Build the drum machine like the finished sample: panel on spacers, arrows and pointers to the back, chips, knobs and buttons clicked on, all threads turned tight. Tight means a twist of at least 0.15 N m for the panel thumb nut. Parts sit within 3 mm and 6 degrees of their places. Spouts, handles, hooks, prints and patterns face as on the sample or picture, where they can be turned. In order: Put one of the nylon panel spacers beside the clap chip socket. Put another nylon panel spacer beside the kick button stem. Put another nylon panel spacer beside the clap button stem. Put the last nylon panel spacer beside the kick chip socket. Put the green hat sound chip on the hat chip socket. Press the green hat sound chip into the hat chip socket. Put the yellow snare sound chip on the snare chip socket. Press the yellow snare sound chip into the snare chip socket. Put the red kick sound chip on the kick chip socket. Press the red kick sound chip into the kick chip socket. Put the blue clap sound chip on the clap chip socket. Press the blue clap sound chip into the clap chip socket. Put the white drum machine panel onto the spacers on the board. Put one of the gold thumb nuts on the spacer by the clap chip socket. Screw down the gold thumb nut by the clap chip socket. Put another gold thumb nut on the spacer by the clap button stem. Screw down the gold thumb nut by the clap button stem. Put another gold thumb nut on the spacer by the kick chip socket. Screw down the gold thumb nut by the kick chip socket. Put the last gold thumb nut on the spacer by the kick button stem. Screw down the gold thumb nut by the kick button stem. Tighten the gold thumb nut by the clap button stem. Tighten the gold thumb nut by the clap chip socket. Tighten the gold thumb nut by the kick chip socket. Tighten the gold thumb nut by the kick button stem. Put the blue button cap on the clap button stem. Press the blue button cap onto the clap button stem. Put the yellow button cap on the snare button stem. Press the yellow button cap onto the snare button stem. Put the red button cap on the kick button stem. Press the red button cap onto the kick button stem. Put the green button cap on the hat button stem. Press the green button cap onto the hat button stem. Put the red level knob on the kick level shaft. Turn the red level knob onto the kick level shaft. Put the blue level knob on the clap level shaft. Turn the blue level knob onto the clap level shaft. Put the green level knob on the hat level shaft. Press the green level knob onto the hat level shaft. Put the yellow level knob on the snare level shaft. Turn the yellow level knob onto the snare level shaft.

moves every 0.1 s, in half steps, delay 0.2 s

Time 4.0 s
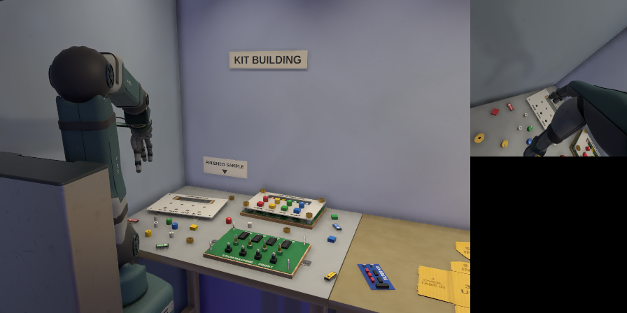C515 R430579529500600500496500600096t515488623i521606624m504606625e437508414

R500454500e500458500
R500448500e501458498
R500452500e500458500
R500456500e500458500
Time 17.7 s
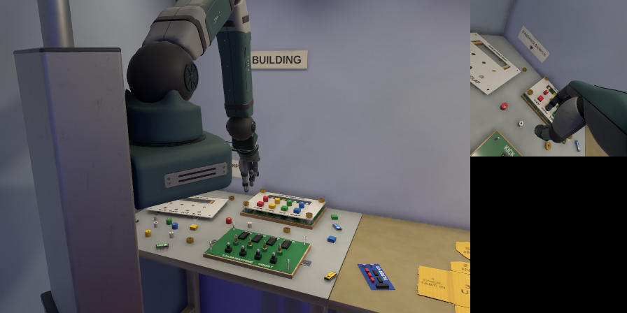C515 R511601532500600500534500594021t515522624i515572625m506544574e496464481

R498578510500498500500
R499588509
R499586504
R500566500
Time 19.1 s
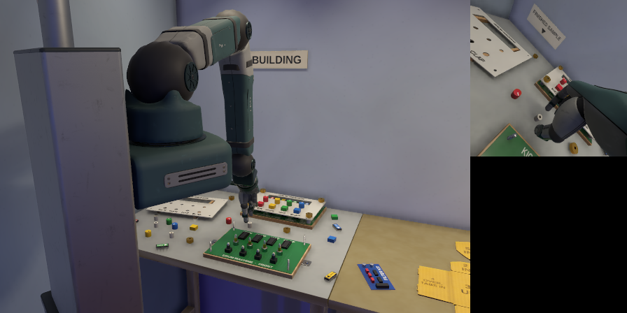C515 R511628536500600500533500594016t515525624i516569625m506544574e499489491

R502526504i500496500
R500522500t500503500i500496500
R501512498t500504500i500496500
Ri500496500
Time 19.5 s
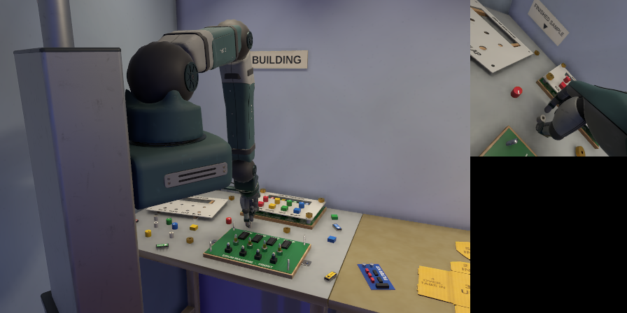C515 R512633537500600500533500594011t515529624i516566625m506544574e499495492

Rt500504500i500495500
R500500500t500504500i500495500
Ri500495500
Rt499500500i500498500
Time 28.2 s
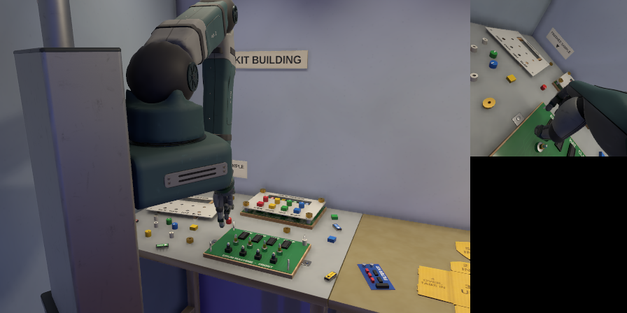C515 R486619511500600500518500598021t515521624i515572625m507544574e484478491

R394500518500472503500
R398504516499472502500
R406520515500476500500
R420536512502480501500
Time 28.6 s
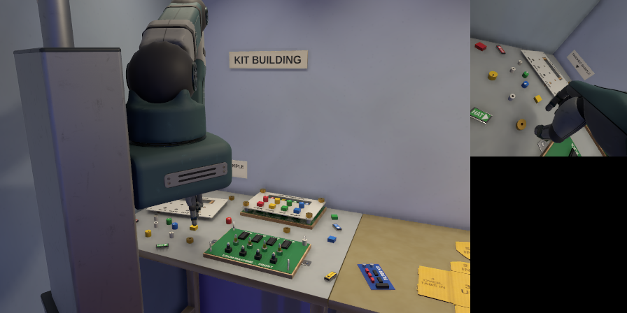C515 R464619515500600500496500600021t515521624i515572625m507544574e467479492

R450540509502488501500
R476534503
R491518499
R497506498500500500500
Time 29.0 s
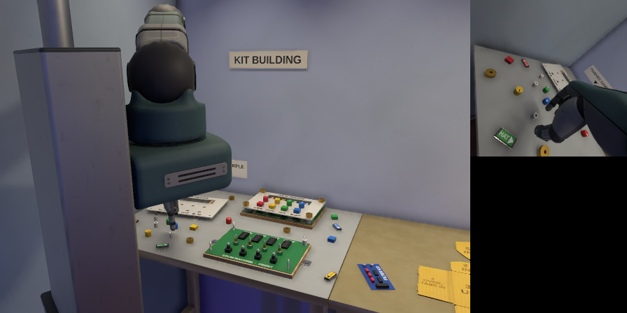C515 R451626518500600500484500599021t515521624i515572625m507544574e458486494

hold
hold
hold
R500504507t500505500i500496500
R500508514
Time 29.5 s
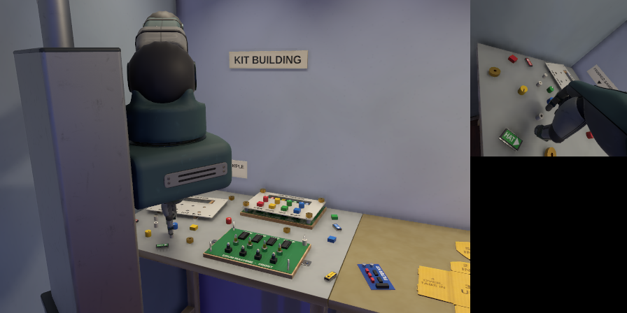C515 R450628517500600500484500599021t515521624i515572625m507544574e458487494

R498518516i500496500
R498526510t500504500i500496500
R499524504t500504500i500496500
R502518501500500500500t500504500i500496500
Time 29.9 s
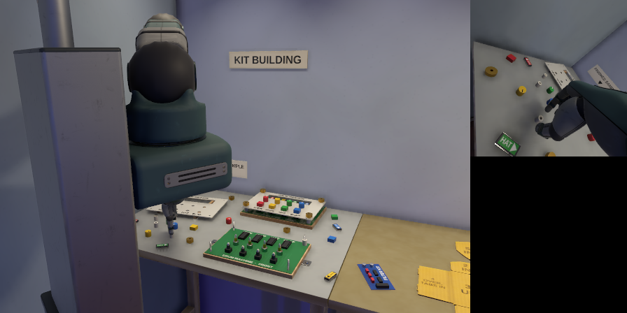C515 R450631520500600500484500599015t515526624i515568625m507544574e458491495

R500510500t500504500i500496500
Rt500504500i500496500
Rt500504500i500496500
Rt500504500i501496500
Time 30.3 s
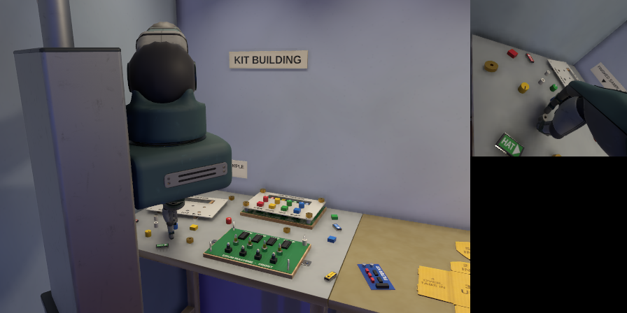C515 R450634520500600500484500599008t515531624i515563625m507544574e458493496

Rt500504500i501496500
Rt500502500i501495500
Rt500503499i500497499
Rt500507498i500494498m500500498
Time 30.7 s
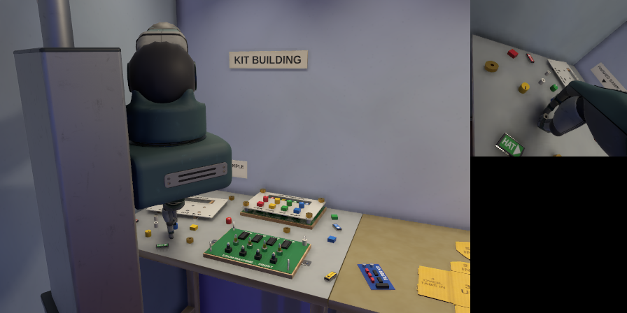C515 R450634520500600500484500599002t515534625i516559626m507544574e458493496

Rt501509497i501492497m500500497
Rm500500497
R500496500t501510497i502490497m500500497
R500482500m500500497
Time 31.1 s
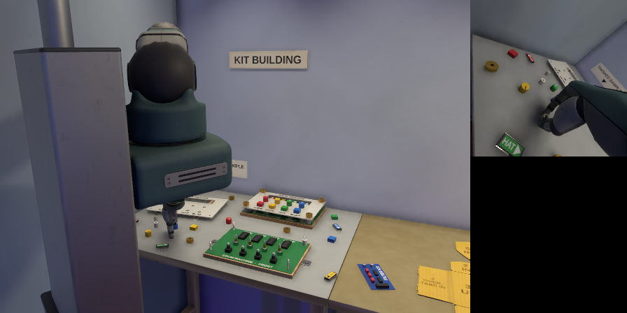C515 R450634520500600500484500599001t515536624i516559625m507544572e458493496

R504464498m500500497
R516438487500504500500m500500497
R532426471500508500500t501510497m500500497
R553444452500514500500m500500497
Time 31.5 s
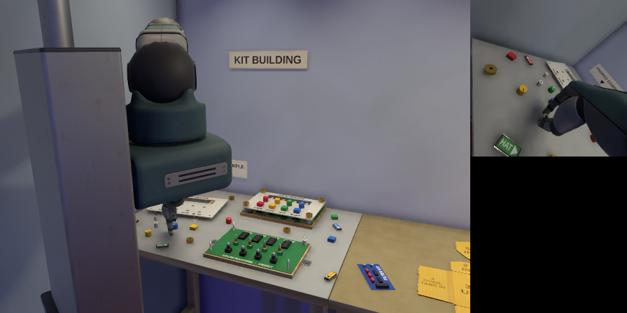C515 R451629520500600500484500599000t516536624i516558625m507544568e459486494

R572472436500518500500
R581490430500522500500m500500497
R585498428498524499500
R583504427498526499500
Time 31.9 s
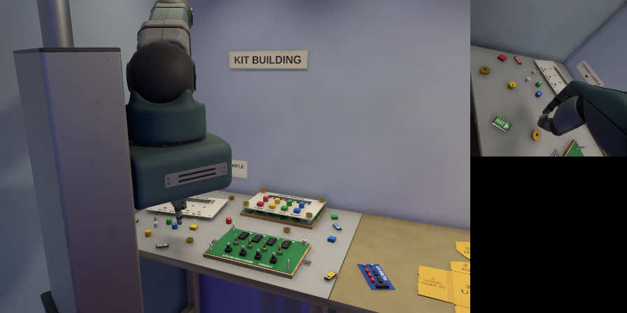C515 R463618509500600501495499600000t516536624i516558625m507544565e469479492

R579508433500528500500
R559514451500522500500
R538516470498512499500
R518512485498506499500
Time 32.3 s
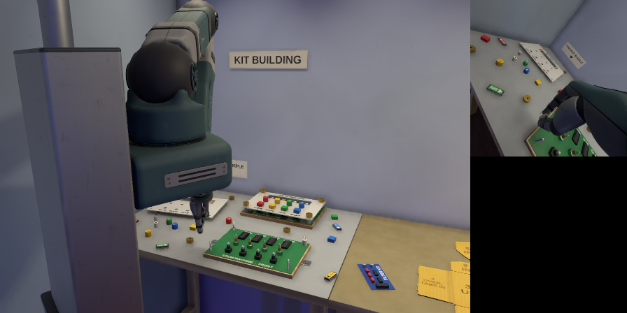C515 R480620494499600500516500599000t516536624i516558625m507544563e484484493

hold
hold
hold
hold
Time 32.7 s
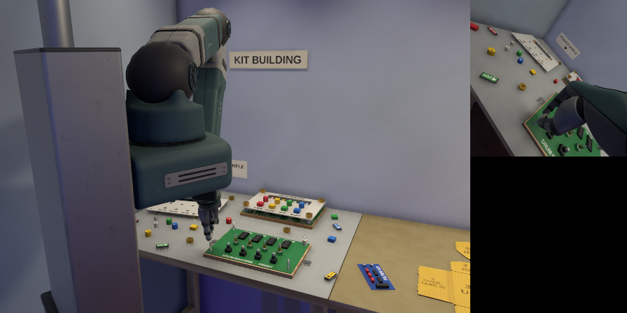C515 R482621492500600500519500598000t516536624i516558625m507544563e487486494

R501504498
R502510497
R501510498
R502506501
R500506500
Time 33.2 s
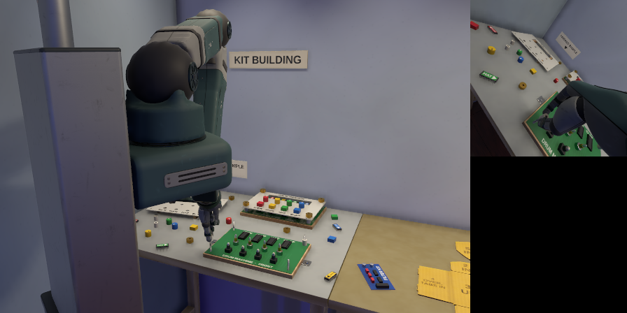C515 R483623491500600500519500598000t516536624i516558625m507544563e487488494

R500508500
hold
hold
hold
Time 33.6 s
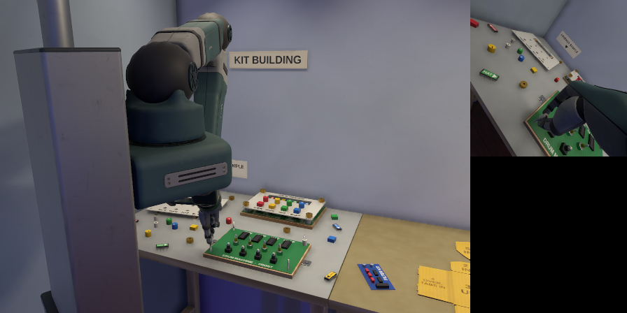C515 R483624492500600500519500598000t516536624i516558626m507544563e487489494

hold
hold
R501504498
R501508498
R500512500
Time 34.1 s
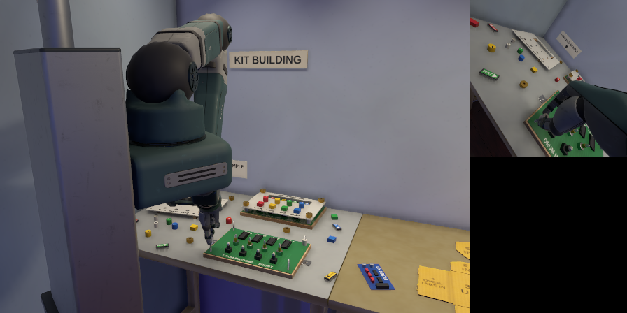C515 R483625491500600500519500598000t516536624i516559626m507544563e487490494

R500514500
R500516500
R500516500
R501516498
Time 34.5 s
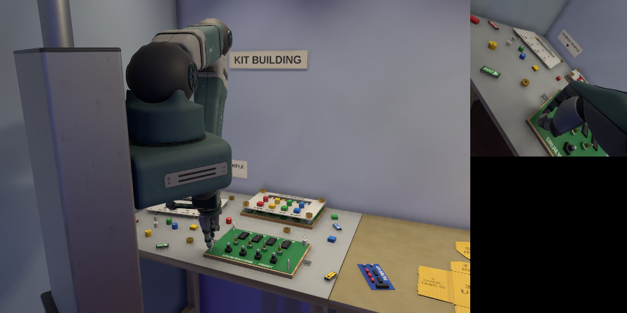C515 R483628491500600500519500598000t516536624i516558626m507544563e487493495

R501516498
R500510500
hold
Rt501506498i500493497m500501500
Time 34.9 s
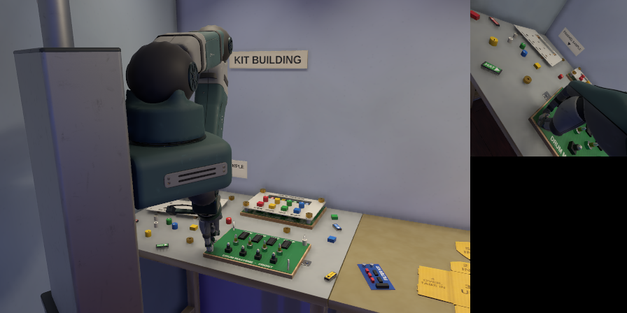C515 R483631491500600500519500598000t516536624i516558626m507544563e487496496

hold
hold
Rt501505499i501495499
Rt500504499i500496499m500500502
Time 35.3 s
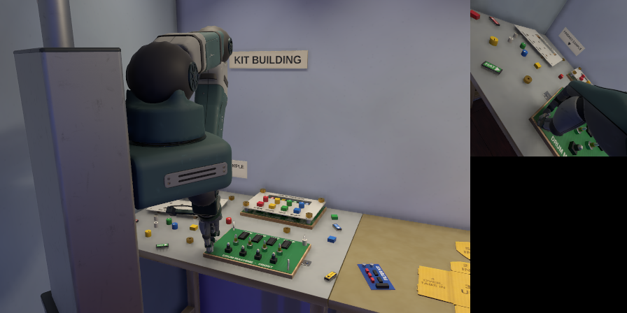C515 R483631491500600500519500598001t517535624i516558625m507545563e487496496

Rm500499503
Rt500503499i501496499m500500502
Rt500501500i500499500m500500499
Rt500499500i500501500
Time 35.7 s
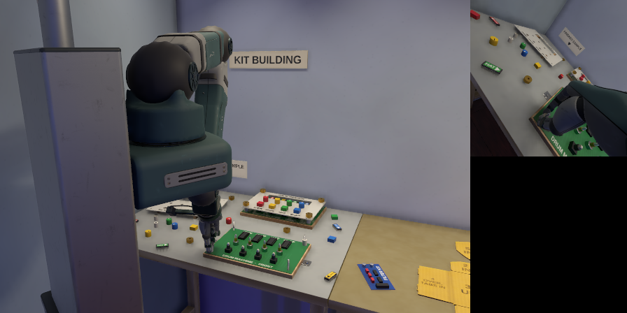C515 R483631491500600500519500598002t517535624i516559625m507544565e487496496

Rt500497500i499503500m500500498
Rt500495500i499505500
Rt499487500i499512500m500501503
Rt499489500i500510500m500500505
